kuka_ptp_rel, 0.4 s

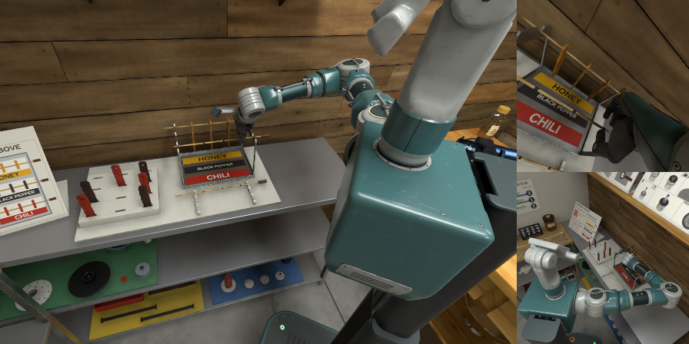R joints 78 77 -92 117 45 -87 99, 471 -387 182, -4 -3 -100, 58 -82 0, 12, tips 17 28 106, 17 66 108, 6 44 74, -10 39 65, -21 39 59. Torso joints 759. Base. Camera 146 370 760, 23 -71 -67, -93 -37 7

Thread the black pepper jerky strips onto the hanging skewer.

PTP_REL {A1 3.19, A2 3.05, A3 3.60, A4 3.47, A5 3.83, A6 -4.36, A7 -3.46}
GRIP(11.9)
SET_ring({ring_x 0.0, ring_y 1.0, ring_z 0.2})
